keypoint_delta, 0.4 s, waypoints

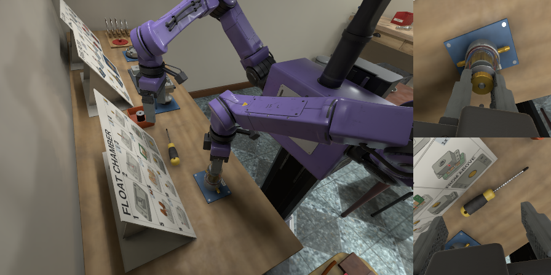R -125 406 531, 0 100 0, 14 0 99, 93. L 76 493 386, 0 100 0, 8 0 100, 27. Base. Camera 603, 7 70 71, 100 -9 0

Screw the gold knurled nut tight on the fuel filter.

R500500500 L500501500530500473469500530 B500500500
